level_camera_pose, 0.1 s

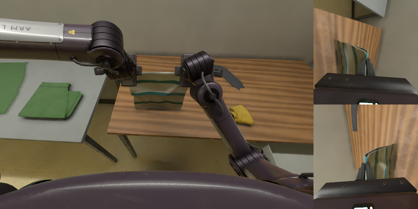R 112 384 416, 3 73 68, -3 68 -73, 4. L -97 385 421, 2 73 68, 2 -68 73, 4. Base. Head 0 56. Camera 1476, 0 83 56, 100 0 0
R528596354503573568497568427004 L476596355502573568502432573004 B500500500 E500500

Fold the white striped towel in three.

R528603360503576565497565424000 L476603361502575566502434575000 E501500
